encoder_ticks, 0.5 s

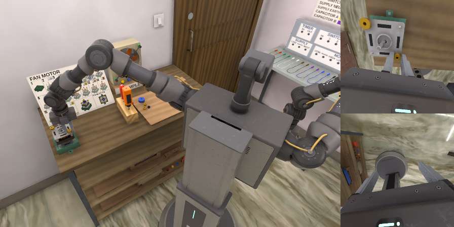R joints 127 15 -134 144 -43 -1 -156, 342 -180 914, 0 0 -100, 0 -100 0, 110. L joints 37 136 -148 82 12 43 -58, -263 713 947, 0 0 -100, 88 -47 0, 19. Torso joints 678. Base. Camera -587 -133 1762, 61 42 -67, 58 -81 2
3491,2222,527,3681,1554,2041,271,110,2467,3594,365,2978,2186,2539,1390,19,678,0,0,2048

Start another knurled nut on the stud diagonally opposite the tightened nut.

3492,2221,527,3681,1554,2042,272,110,2468,3592,364,2977,2188,2538,746,34,678,0,0,2048
